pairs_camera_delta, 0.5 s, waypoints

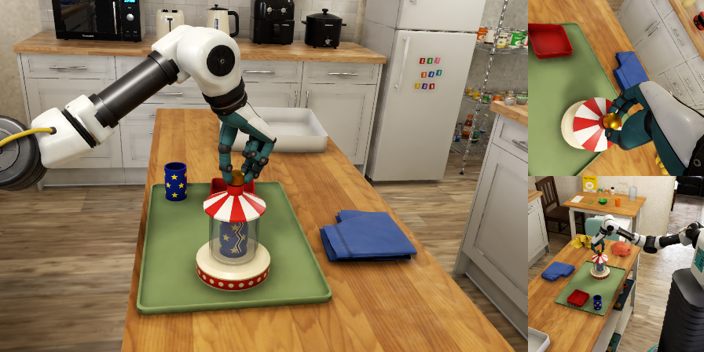R -46 -3 798, -19 93 30, 76 -5 65, 21, tips 14 28 124, 24 65 125, 6 62 125, -10 42 56, -22 42 51. Base. Camera 535, 6 -91 -41

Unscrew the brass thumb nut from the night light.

position x=+0 y=+0 z=+1 rotation rx=+3.3 ry=-53.4 rz=-23.9 grip=-15 thumb thumb_x=+1 thumb_y=+15 thumb_z=-4 index index_x=-1 index_y=-6 index_z=-2 middle middle_x=+0 middle_y=-6 middle_z=-2 ring ring_x=+0 ring_y=+0 ring_z=+0 little little_x=+1 little_y=+0 little_z=+0
